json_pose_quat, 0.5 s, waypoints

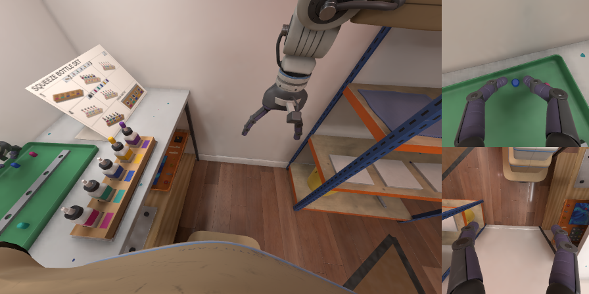R 398 -100 1070, 0 0 -100, 0 100 0, 126, tips 0 -74 146, 0 74 147. L 313 877 887, 14 63 -77, 98 -21 0, 27, tips 0 22 146, 0 -22 146. Base. Camera 95 12 1378, 61 7 -79, 11 -99 0
{"right": {"position": [0.398, -0.100, 1.070], "rotation": [0.001, 0.000, -1.000, 0.001], "gripper": 0.126, "thumb": [0.000, -0.074, 0.146], "index": [0.000, 0.074, 0.147]}, "left": {"position": [0.313, 0.877, 0.887], "rotation": [0.213, -0.731, -0.591, -0.265], "gripper": 0.027, "thumb": [0.000, 0.022, 0.146], "index": [0.000, -0.022, 0.146]}, "base": [0.000, 0.000, 0.000]}

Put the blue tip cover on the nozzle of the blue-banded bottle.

{"right": {"position": [0.398, -0.099, 1.070]}, "left": {"position": [0.312, 0.878, 0.862], "rotation": [0.217, -0.731, -0.590, -0.267], "gripper": 0.016, "thumb": [0.000, 0.016, 0.146], "index": [0.000, -0.017, 0.146]}}
